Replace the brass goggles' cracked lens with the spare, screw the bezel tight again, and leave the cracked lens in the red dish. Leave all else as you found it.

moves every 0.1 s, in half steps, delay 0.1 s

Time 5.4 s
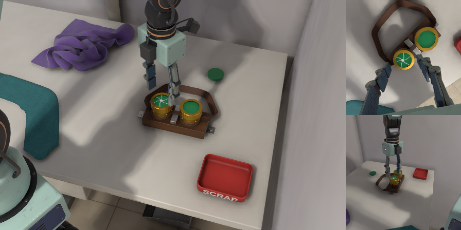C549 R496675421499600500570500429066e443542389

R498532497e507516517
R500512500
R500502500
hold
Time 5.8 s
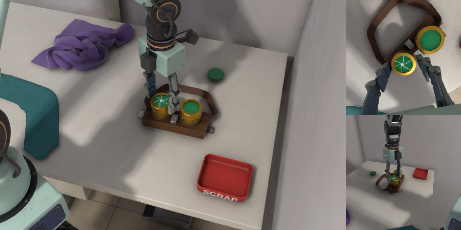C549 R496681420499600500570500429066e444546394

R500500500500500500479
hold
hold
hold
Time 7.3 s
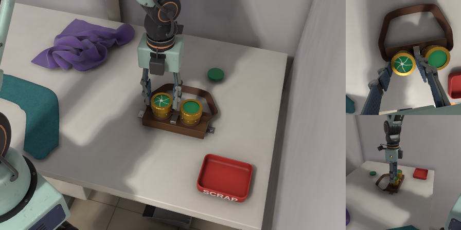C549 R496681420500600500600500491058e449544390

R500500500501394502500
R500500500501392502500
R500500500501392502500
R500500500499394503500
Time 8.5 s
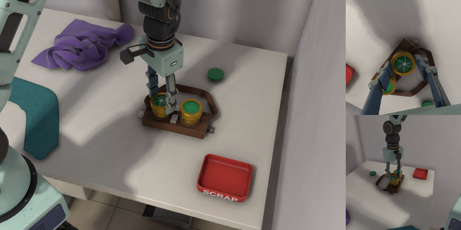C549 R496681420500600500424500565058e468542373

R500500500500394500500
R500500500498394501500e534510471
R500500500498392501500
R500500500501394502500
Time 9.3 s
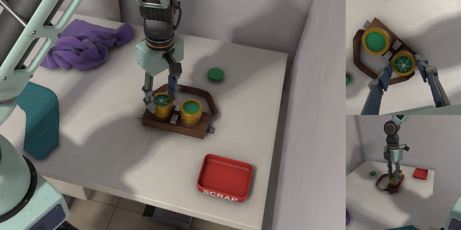C549 R496681420501600500431501428058e479546364

R500500500499394503500
R500500500499394503500
R500502500498394501500
R500502500498392501500
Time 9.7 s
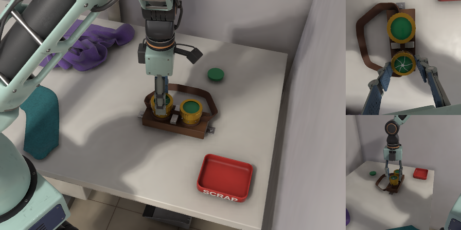C549 R496681420500600501503501400058e485549358

R500502500498394501500
R500502500498398501500e533530477
R500502500500424500500
R500502500500452500500
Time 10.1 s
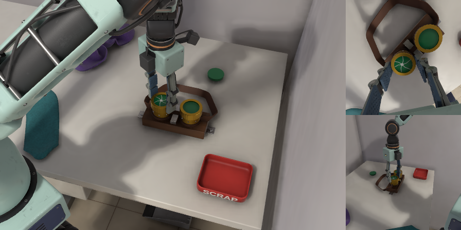C549 R496681420500600500572500430058e492555352

R500502500500476500500
hold
hold
R500500500500500500510
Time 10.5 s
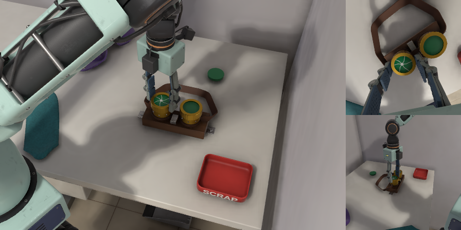C549 R496681420500600500582500442058e494556351

R500500500500506500506
R499500498500532500500
R499500498500562500500
R498500501500586500500
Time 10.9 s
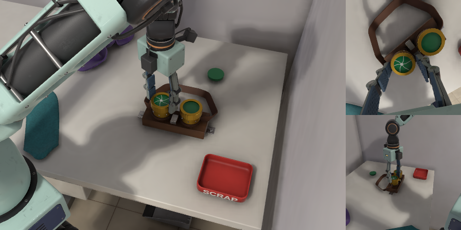C549 R496681420500600500571500430064e493555351

R501500502500600500500
R500500500499606498500
R500500500499608498500
R500498500500606500500e475482521
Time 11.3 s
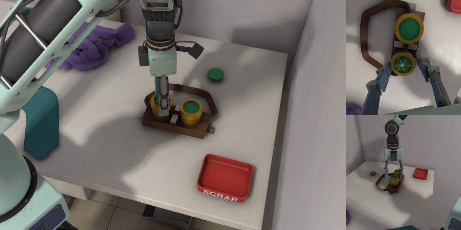C549 R496681420500600500505500400064e487550357

R500498500500606500500
R500500500500606500500
R498500501500608500500
R500500500500608500500
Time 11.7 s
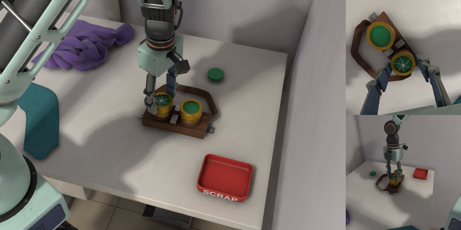C549 R496681420500600500431500427064e481546362

R502500499499606498500
R500500500499604498500
R500500500500606500500
R500500500500608500500
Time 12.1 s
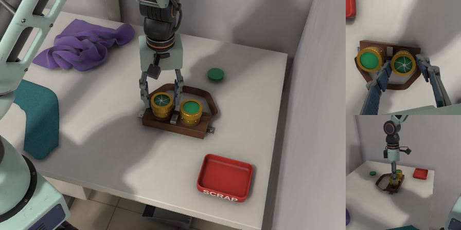C549 R496681420500600500400500500064e474544368

R500500500500606500500
R500500500500606500500
R500500500500606500500
R500500500499606498500e477498520
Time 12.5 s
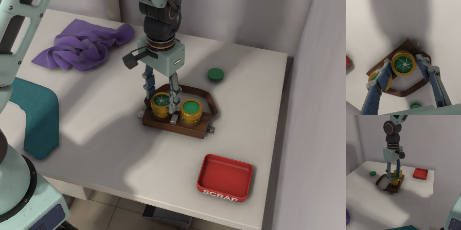C549 R496681420500600500438499579064e466542374

R500500500499606498500
R500500500500606500500
R500500500500606500500
R500500500500606500500
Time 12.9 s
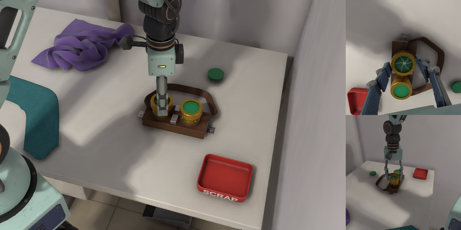C549 R496681420500600500504500600064e463542377

R500500500500606500500
R500500500500606500500
R500500500500606500500
R500500500497606499500
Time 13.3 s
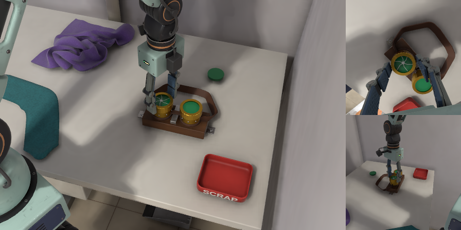C549 R496681420500600501575500566064e457542382

R500500500497606499500
R499500503500608500500
R500500500500606500500
R500500500499606498500
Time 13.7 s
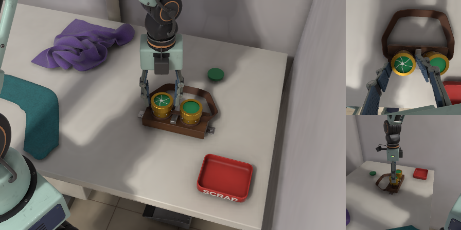C549 R496681420499600500600501492064e451543388

R500500500499600498500
R500500500500576500500
R500500500500548500500
R500500500500524500500
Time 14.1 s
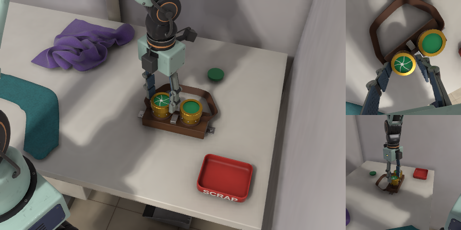C549 R496681420500600500574501433064e445545393

Re502498499
hold
R500500500500498500481
hold
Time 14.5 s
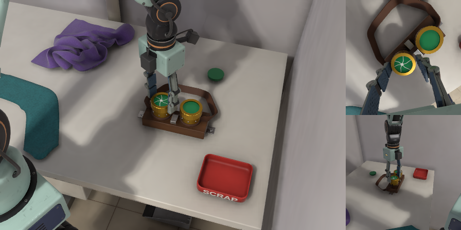C549 R496681420500600500570501429064e444545393

hold
hold
hold
hold
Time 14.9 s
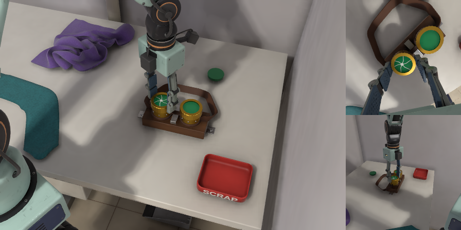C549 R496681420500600500570500429058e444545393

R500500500500496500500
R500500500500470500500
R500500500500438500500
R500500500500414500500
R500500500500400500500
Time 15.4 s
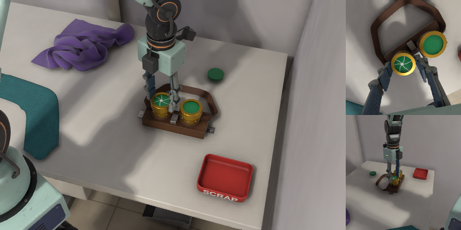C549 R496681420500600500589500455057e447544391

R500500500500396500500
R500500500500394500500
R500500500500394500500
R500500500501394502500e533494470
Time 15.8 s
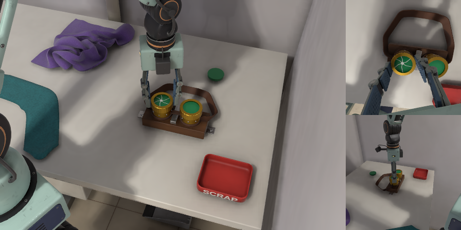C549 R496681420500600500595500531057e453542386

R500500500501392502500
R500500500501394502500
R500500500501394502500
R500500500501394502500
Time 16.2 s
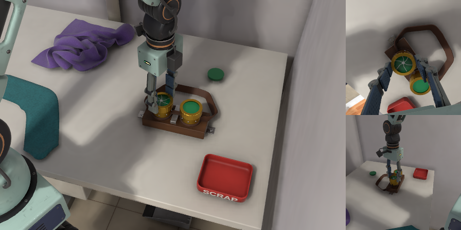C549 R496681420500600500552500585057e458542382

R500500500501396502500
R500500500500394500500
R500500500500394500500
R500500500498394501500
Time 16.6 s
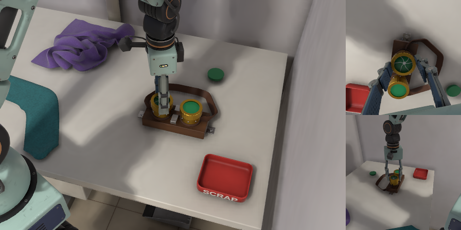C549 R496681420500600500475500597057e463541377

R500500500499394503500
R500500500499394503500e533506472
R500500500500392500500
R500500500501394502500
